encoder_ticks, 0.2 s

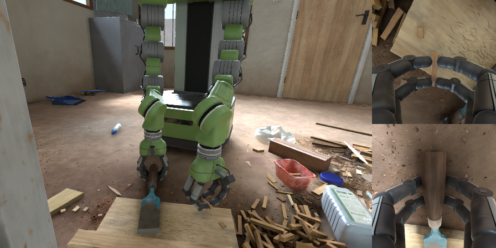R joints -26 19 -3 74 145 109 57, 473 -5 32, 0 0 -100, -41 91 0, 29, tips 18 -22 146, 18 22 147, -18 21 146, -18 -22 146. L joints 2 24 26 31 29 -97 164, 597 216 67, 0 1 -100, 73 -69 -1, 6, tips 18 11 130, 18 -10 130, -18 -10 130, -18 10 130. Torso joints 49. Camera 1042 287 439, -91 -28 -31, -30 95 4
1750,2259,2010,2894,3695,3286,2700,29,18,-22,146,18,22,147,-18,21,146,-18,-22,146,2069,2324,2348,2396,2381,940,3920,6,18,11,130,18,-10,130,-18,-10,130,-18,10,130,49

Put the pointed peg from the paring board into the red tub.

1750,2258,2011,2896,3695,3287,2700,14,18,-11,142,18,5,140,-18,5,140,-18,-5,140,2073,2302,2371,2410,2391,918,3903,0,18,10,129,18,-7,128,-18,-7,128,-18,7,128,49
